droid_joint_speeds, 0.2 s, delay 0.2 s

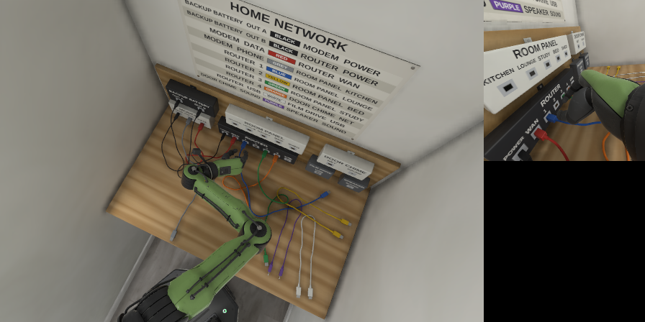R joints -8 64 104 -111 159, 354 -640 917, 37 -68 -63, -80 -58 15, 9, tips 15 30 124, 15 66 126, 6 43 68, -10 42 60. Torso joints 645. Base. Camera 26 -393 2063, 24 -19 -95, -63 -78 -1

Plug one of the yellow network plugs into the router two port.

[-0.02, 0.02, 0.02, 0.00, 0.00, 0.90, 0.000, 0.000, 0.000, 0.000, 0.000, 0.000, 0.000, -0.001, 0.006, 0.000, -0.003, 0.006, 0.000, 0.000, 0.000, 0.00]
